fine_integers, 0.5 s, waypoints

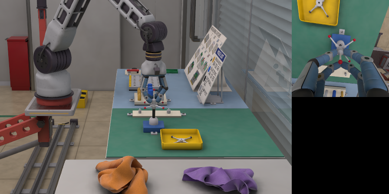R 718 -351 1001, 0 -1 -100, -99 -15 0, 13, tips 18 -14 147, 18 15 147, -18 8 144, -18 -6 144. Camera 639 -2116 1534, 3 96 -29, 100 -3 1
71776,-35093,100070,23765,-20505,108,1284,1841,-1389,14697,1842,1496,14723,-1842,807,14398,-1842,-628,14407

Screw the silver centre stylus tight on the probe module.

70205,-36375,100086,31076,-4430,75,2368,1842,-1946,14608,1842,1959,14676,-1842,1607,14594,-1842,-1628,14602
